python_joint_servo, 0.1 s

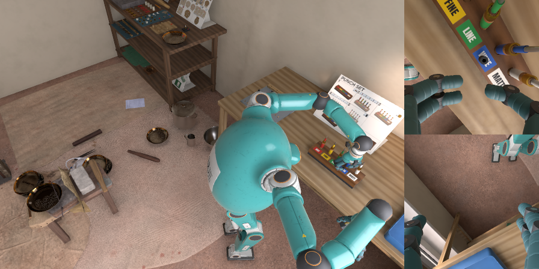R joints 121 120 -97 131 -71 93 124, 277 -403 239, 0 0 -100, 0 100 0, 126, tips 0 -75 146, 12 74 147, -12 74 147. L joints 97 27 -74 85 -96 94 72, 472 -6 118, 6 12 -99, 99 -9 5, 27, tips 0 25 130, 12 -19 131, -12 -19 131. Torso joints 472. Base. Camera -325 -768 1306, 5 66 -75, 100 -8 0
right.servo_j([2.104, 2.095, -1.699, 2.293, -1.236, 1.617, 2.173])
right.gripper.move(0.126)
right.move_thumb(0.000, -0.075, 0.146)
right.move_index(0.012, 0.074, 0.147)
right.move_middle(-0.012, 0.074, 0.147)
left.servo_j([1.693, 0.478, -1.289, 1.483, -1.680, 1.648, 1.265])
left.gripper.move(0.027)
left.move_thumb(0.000, 0.025, 0.130)
left.move_index(0.012, -0.019, 0.131)
left.move_middle(-0.012, -0.019, 0.131)
torso.move(0.472)
base.move(0.000, 0.000, 0.000)

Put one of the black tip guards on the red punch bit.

left.servo_j([1.701, 0.480, -1.306, 1.494, -1.697, 1.647, 1.172])
left.gripper.move(0.022)
left.move_thumb(0.000, 0.021, 0.129)
left.move_index(0.012, -0.017, 0.130)
left.move_middle(-0.012, -0.017, 0.130)
